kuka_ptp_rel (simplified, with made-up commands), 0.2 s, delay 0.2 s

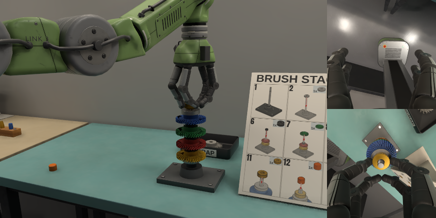R joints 40 27 48 41 109 160 126, 491 -544 204, 0 1 -100, 54 -84 -1, 31, tips 19 -24 147, 18 23 147, -18 7 142, -18 -8 142. L joints -4 -61 94 84 107 163 -159, 345 177 166, 0 0 -100, 0 -100 0, 126, tips 18 74 147, 18 -74 147, -18 -74 147, -18 74 147. Torso joints 742. Base. Camera -233 -551 360, 97 11 -23, 11 -99 -4

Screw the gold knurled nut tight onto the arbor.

R: PTP_REL {A1 -0.35, A2 1.71, A3 1.15, A4 -5.11, A5 4.31, A6 -5.16, A7 -21.24}
R: GRIP(45.8)
R: SET_thumb({thumb_x 0.0, thumb_y -2.4, thumb_z 0.7})
R: SET_index({index_x 0.0, index_y 1.7, index_z 0.0})
R: SET_middle({middle_x 0.0, middle_y 12.3, middle_z 3.2})
R: SET_ring({ring_x 0.0, ring_y -11.3, ring_z 3.2})
L: PTP_REL {A1 0.01, A2 -0.06, A3 0.00, A4 0.07, A5 0.00, A6 0.00, A7 -0.01}
